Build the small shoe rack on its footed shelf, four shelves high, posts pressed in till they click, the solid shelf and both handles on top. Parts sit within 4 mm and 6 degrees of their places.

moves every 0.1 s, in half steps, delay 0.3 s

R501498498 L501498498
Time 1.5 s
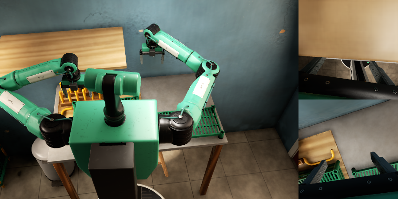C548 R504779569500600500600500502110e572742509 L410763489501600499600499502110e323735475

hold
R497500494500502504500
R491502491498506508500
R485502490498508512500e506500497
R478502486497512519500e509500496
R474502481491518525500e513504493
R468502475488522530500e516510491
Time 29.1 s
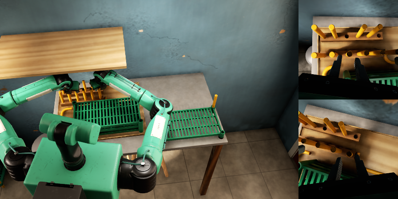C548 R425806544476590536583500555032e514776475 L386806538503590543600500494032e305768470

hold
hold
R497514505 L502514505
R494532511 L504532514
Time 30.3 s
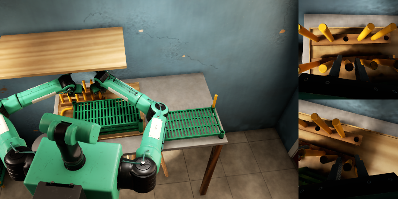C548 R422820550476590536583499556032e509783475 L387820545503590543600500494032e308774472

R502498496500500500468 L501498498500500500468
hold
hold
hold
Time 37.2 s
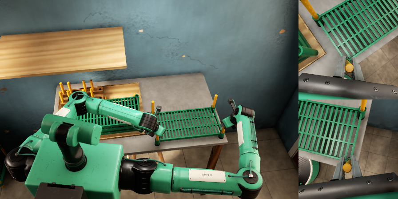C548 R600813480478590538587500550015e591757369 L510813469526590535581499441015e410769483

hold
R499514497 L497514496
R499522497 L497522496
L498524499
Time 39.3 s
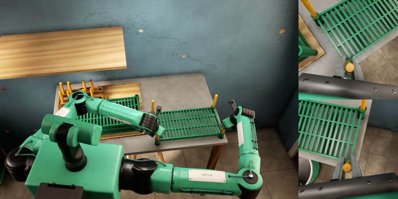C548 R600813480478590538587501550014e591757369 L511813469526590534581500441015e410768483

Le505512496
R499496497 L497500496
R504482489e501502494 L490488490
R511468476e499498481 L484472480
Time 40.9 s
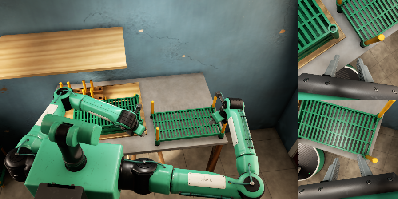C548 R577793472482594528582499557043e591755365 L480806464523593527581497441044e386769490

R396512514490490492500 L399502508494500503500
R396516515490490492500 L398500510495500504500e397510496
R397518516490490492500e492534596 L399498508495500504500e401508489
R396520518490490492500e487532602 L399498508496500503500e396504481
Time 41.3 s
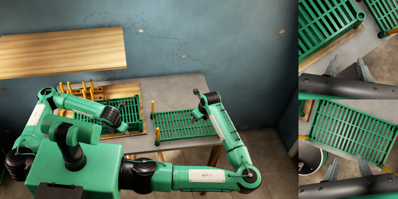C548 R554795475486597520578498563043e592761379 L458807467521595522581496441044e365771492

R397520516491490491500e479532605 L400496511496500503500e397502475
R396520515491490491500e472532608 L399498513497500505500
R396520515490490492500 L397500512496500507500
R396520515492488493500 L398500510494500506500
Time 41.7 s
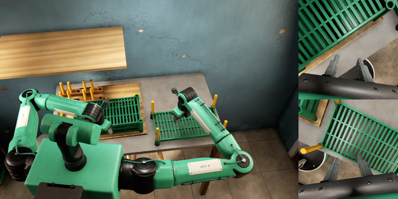C548 R532800480491599512573498568043e589768400 L437807469519596520581496441044e341772488

R397518516494488494500 L400500511494502506500
R396518515494488494500 L400502511493502508500
R401516514494488494500e444506593 L407504511493500508500
R411514512494490494500e445488584 L416502511496500507500
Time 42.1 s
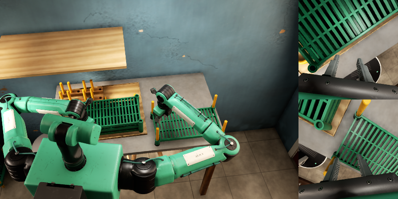C548 R510804484496600506567499574043e580774423 L415807472515598516580498440044e318771479

R432510508496492495500e454492563 L436500508497500505500
R451508505496494498500e464500544 L456502505497500505500
R476502503e481504522 L478500502
hold
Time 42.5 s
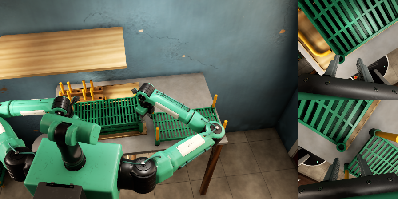C548 R491808487500600501561499579043e569774441 L397808474510599513580499440044e301770467

hold
hold
hold
hold
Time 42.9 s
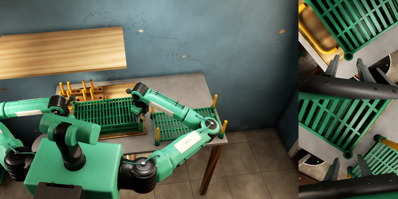C548 R488808488500600500560500580043e566774444 L394808475509599512580500440044e299769465

R501500498
L501500498
hold
R501498498
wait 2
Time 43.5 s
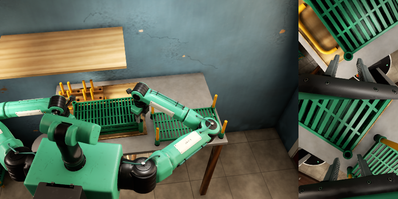C548 R488808488500600500560500580043e567774444 L394808475509599512580500440044e299769465

R499510497 L499510497
R499524497 L499524497
R502534496 L497534496
R502540496 L497538496
R500536496 L498536495
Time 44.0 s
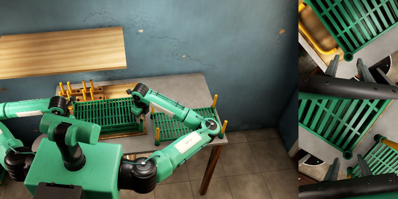C548 R488811488500600500560500580043e567776443 L394811475509599512580500440044e299771464

R500526496 L500526496
R502514496 L499514497
hold
hold
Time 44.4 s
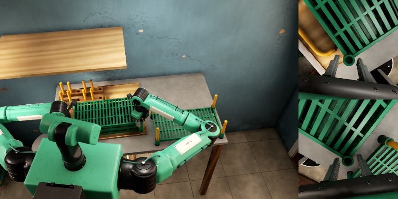C548 R488819487500600500560500580043e567779442 L394818474509599512580500440044e298775463

hold
R498498499500500500460 L499498497500500500460
R498498499500500500460 L501498498500500500460
R501498498500500500471 L501498498500500500460
L501498498501500498473
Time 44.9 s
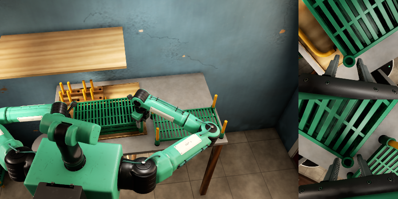C548 R489819487500600500560500580040e567779442 L393819474509599512580500440044e298775462

hold
L499498497500500500500
hold
hold
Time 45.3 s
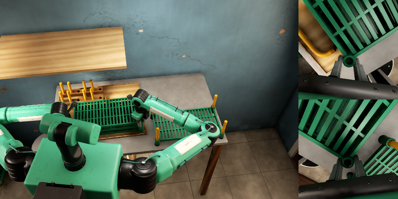C548 R489819487500600500560500580027e567779442 L394819474509599512580500440027e298775462

R501490498 L501490498
R501474498 L501476498
R512458500504498497500 L511466497503498499500
R527444501507498495500 L528462495506498497500
R546436500508498493500e524460481 L547462494508498493500
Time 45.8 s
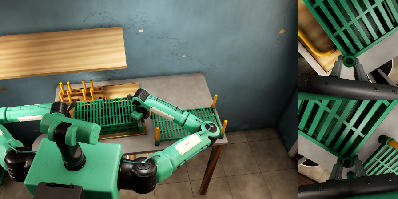C548 R489817487500600499560500580027e567778442 L394817474509599512580500440027e298774463

R559430501509498491500e534434471 L561462493509498491500
R571432500509498491500e538438460 L572466494508498490500
R578438500507498492500 L581470494507500492500
R583446498505500491500e534460450 L585476495504500493500
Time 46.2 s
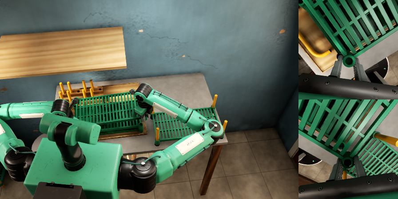C548 R498804488505600505559493581027e572769438 L403809473514598517581499442027e306772470

R588454498504500493500e534458446 L590482495504500493500
R591460497502502492500e532472442 L592484494501502494500
R594466495499502493500e529484443 L594488495500502496500
R594472495498504495500 L594490495500504496500
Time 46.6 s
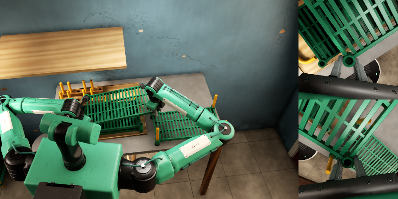C548 R513794487510599508557487581027e578761430 L419804473519596520582496443027e319772479

R594476495498504495500 L594494495499504497500
R594482495498504495500 L592494494498502499500
R595486493497504496500 L592496494498504499500
R594492490496504498500 L591496493497504501500
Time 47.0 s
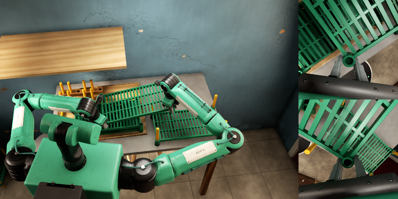C548 R536787486515599507557486581027e585757414 L443801472524595519581491442027e345771489

R594494490 L591494493
R593498492497504501500 L588492494498502504500
R593504492498504504500 L586492493499502506500
R593510489497504505500 L584492494501504507500
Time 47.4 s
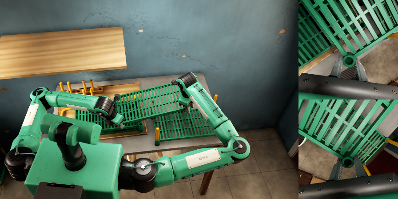C548 R557786485515599504557488581027e589757403 L464800471525596516580489441027e366770492

R592512487499506506500 L584490494500504509500
R590514486498506508500 L582488493500502512500
R589518488498504508500 L581486490500500512500
R583520486498504508500 L576486491502502513500
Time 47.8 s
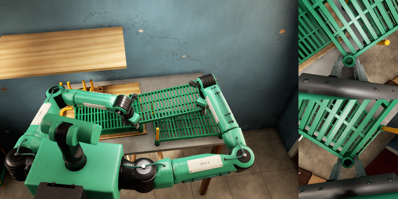C548 R578788482511599502559492580027e591758394 L484798470521597512579490440027e387766491

R575520489500504509500e500506496 L567488494502502513500e583454470
R560514490501504507500e501498494 L552490497504500509500e564448471
R543510492500502504500e499496502 L538490498502500508500
R526504494499502502500e500500504 L520492497
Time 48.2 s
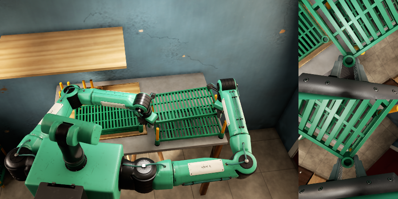C548 R594793480504600501560497580027e591759390 L500796468514598511579495439027e403761486

Re499500506 L504496500503500504500
R501498498
hold
hold
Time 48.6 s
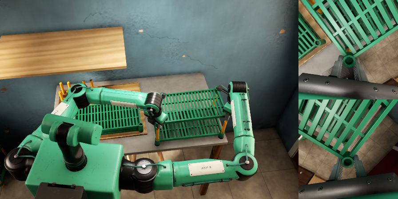C548 R603795479499600501561500579027e591759388 L508795467510599511579498438027e413754481

R498502495 L496506495
R497508489 L495512493
R493510487498502499500 L496516491
R492508489 L496516491
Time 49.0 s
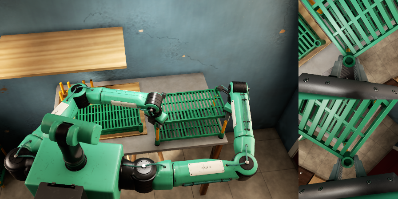C548 R603796478499600501561500579027e592759388 L508795467510599511579498438027e414754481

R492512493 L496518495
R493518496 L496520498
R492520498 L497522501
R494518499 L498522499
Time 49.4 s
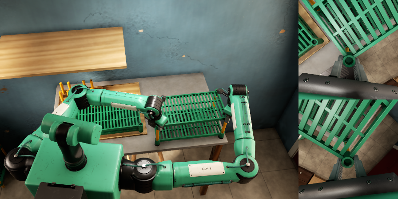C548 R603799476500600501562499579027e592759385 L508799465511599511579498438027e414756481

R496518498 L500522500
R495514497 L498518499
R495508497 L498518499
hold
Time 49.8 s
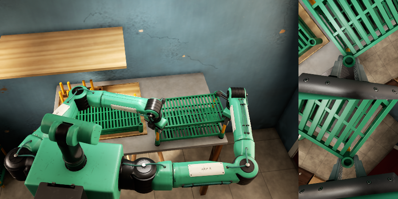C548 R603803476500600501562500579027e592760385 L508803465510599511579499438027e414758481

R496508500 L499518502501500503500
hold
hold
R496504498498500499510 L500508500499500502510
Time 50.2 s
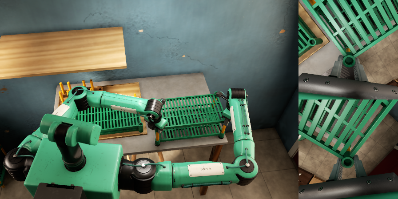C548 R603803476500600501562499579027e592760385 L508803465510599512579499438027e414758481

R496500498498500499505 L500500500499500502505
R496496500 L499496502
R496488495 L495490497
R503476490 L490482490
R513466484 L485474485
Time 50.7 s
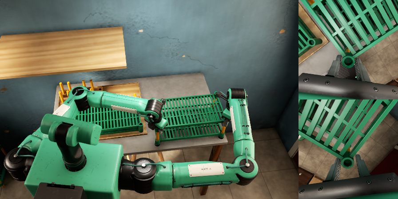C548 R603804476500600500562500579032e592760385 L509803466510599511579499438032e414758481

R514464487 L485468482
R507466492499500502500 L483468481
R484472507 L480484487497496501500
R460478523500500504500 L475504495494492499500
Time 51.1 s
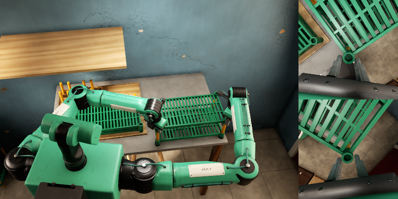C548 R604800475500600501562500579032e592759384 L507800464510599512579500438032e413756481

R437480540501498507500 L466522504490488497500
R420480550501498510500 L455532512489484496500
R411480554501500510500e491496557 L442538518489482496500e438544525
R411480554501500510500e491494561 L435542523489480494500e430548523
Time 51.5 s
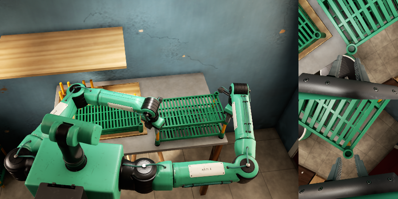C548 R600794477497600500562502579032e591759389 L502798462510599509581497442032e408757484

R407482556501500510500e488496564 L430542528491480495500e422546521
R406486555501500510500 L428536531494482494500e420536517
R405488552502500508500 L428532536496484495500e417532514
R405490552504502509500 L426526539498486495500e417528509
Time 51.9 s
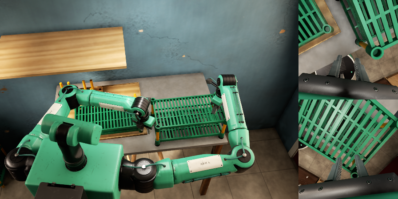C548 R581790490490599501561505579032e589758402 L490807467513599503588490454032e393766489

R405494552505502507500 L427518542503490495500
R405496552503502506500 L425512545506492497500
R404498550503504506500 L426506548511492497500
R405502548505504507500 L426502551514494496500
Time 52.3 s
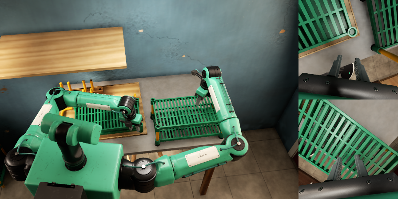C548 R561788502483599503561508579032e585758415 L474814475516599502593486465032e374772492

R404508545506504506500e471504557 L426496551515498497500
R401512546505506503500e468500558 L425492552514498499500
R402512544506506501500 L427490553517498498500
R403516543508506502500 L427488553519500499500
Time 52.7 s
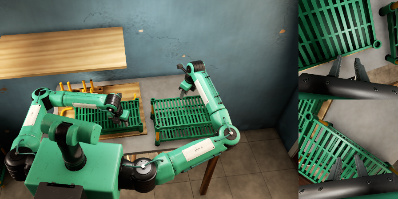C548 R541789514479598506563509577032e579759427 L458815486519598512594486468032e355771491

R403520540508506502500 L428486552519500499500
R404522538508508502500 L430484553519500499500
R402524537508510502500 L428482556521500500500
R403528535507508499500e454508550 L428480556521502500500
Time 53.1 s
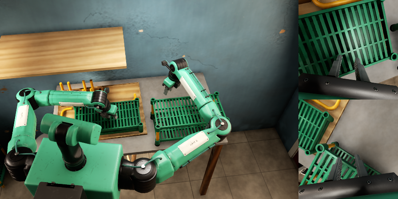C548 R522792523478597511566506575032e574760436 L445813497520595523594488467032e342769489

R404530534508508498500 L430480553519502499500
R405528532508510498500 L430480553519500499500
R403530531509510500500 L431480555521500500500
R405530532509510500500 L431478555519500499500
